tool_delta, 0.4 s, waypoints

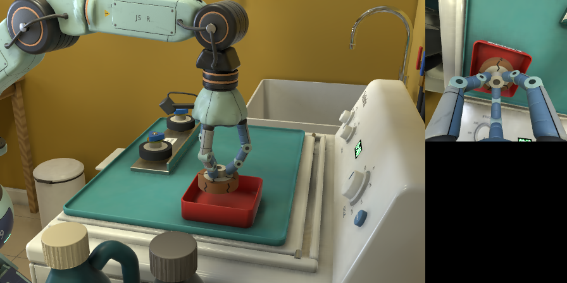R 13 356 752, -1 100 0, 48 1 88, 22, tips 0 -18 146, 17 10 146, -16 9 146. Base. Camera 1379, 0 38 93, 100 -1 0

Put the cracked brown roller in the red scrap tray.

R500500512500500500486t500511495i485491492m515492492 B500500500
